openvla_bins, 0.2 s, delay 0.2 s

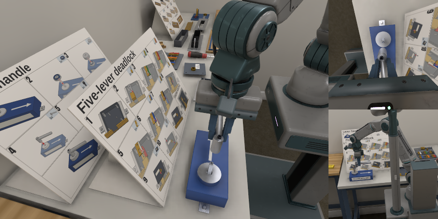R 119 54 425, 2 77 64, -97 -15 21, 17. Base. Camera 452, -2 -77 -64

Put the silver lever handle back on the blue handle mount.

127 130 128 128 128 128 0 128 128 128
